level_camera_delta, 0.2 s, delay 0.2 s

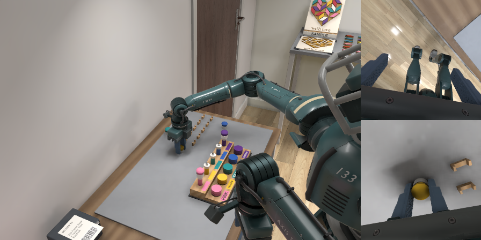R -22 888 1095, 0 100 0, 59 0 81, 26. L 127 626 442, 0 100 0, -12 0 99, 110. Base. Camera 913, -1 56 83, 100 3 0

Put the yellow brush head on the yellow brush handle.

R515463473500500500475 L500500500 B500500500
